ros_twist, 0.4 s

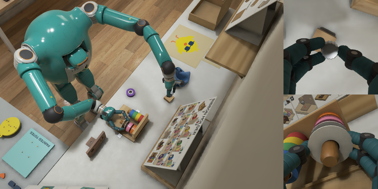R 581 -90 65, 99 11 -6, 7 -91 -42, 41, tips 0 -32 145, 12 27 146, -12 26 146. L 679 234 111, 19 8 -98, 33 -94 -1, 15, tips 0 17 145, 12 -16 146, -12 -14 146. Base. Camera 973 -454 1298, -31 41 -86, 78 63 2

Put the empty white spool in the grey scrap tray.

right_twist: {linear: {x: -0.087, y: -0.009, z: 0.001}, angular: {x: 0.01, y: 0.00, z: -0.01}}
right_gripper: {position: 0.026}
right_thumb: {thumb_x: 0.000, thumb_y: 0.000, thumb_z: 0.000}
right_index: {index_x: 0.000, index_y: 0.000, index_z: 0.000}
right_middle: {middle_x: 0.000, middle_y: 0.000, middle_z: 0.000}
left_twist: {linear: {x: 0.000, y: 0.000, z: 0.000}, angular: {x: 0.00, y: 0.00, z: 0.00}}
left_gripper: {position: 0.001}
left_thumb: {thumb_x: 0.000, thumb_y: 0.000, thumb_z: 0.000}
left_index: {index_x: 0.000, index_y: 0.000, index_z: 0.000}
left_middle: {middle_x: 0.000, middle_y: 0.000, middle_z: 0.000}
cmd_vel: {linear: {x: 0.000, y: 0.000}, angular: {z: 0.000}}
